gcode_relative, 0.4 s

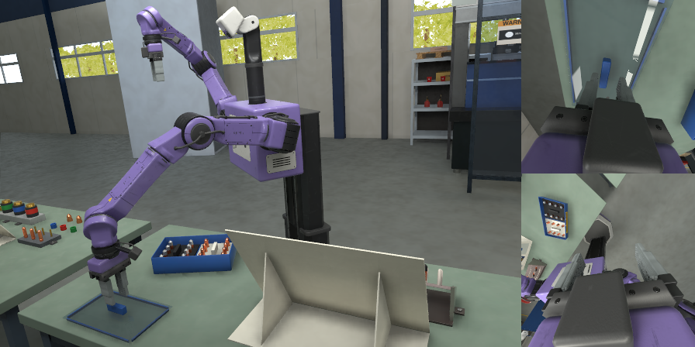R 353 -234 1442, 0 0 -100, 0 -100 0, 94. L 621 334 906, -1 0 -100, -77 -63 1, 36. Base. Camera 562 1370 1478, -33 -90 -27, -93 36 -8

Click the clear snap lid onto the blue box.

T2 G91 G1 X2.8 Y2.6 Z-4.3 A0.0 B0.0 C0.5 S35.8
